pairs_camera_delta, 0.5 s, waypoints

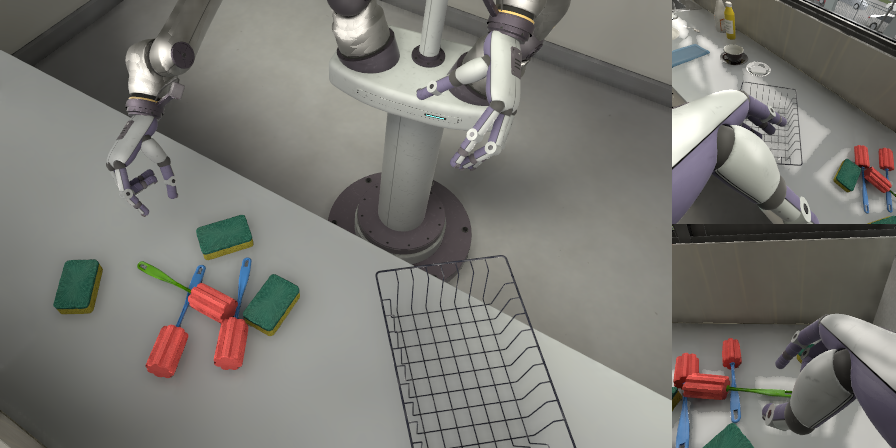R -325 -44 1027, 36 86 35, -70 50 -51, 23, tips 17 20 137, 25 82 138, 6 37 98, -11 30 88. L 160 -146 846, -68 51 53, -38 -86 34, 106, tips 17 12 136, 28 -115 137, 5 -116 138, -18 -116 134. Camera 956, 0 -56 -83

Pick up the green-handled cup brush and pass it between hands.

R: position x=-27 y=+62 z=+26 rotation rx=-0.7 ry=+3.5 rz=+0.7 grip=-1 thumb thumb_x=+0 thumb_y=+0 thumb_z=+0 index index_x=+0 index_y=+0 index_z=-1 middle middle_x=+0 middle_y=+0 middle_z=+0 ring ring_x=+0 ring_y=+1 ring_z=+0 | L: position x=-19 y=+12 z=-11 rotation rx=-8.1 ry=+6.7 rz=+7.3
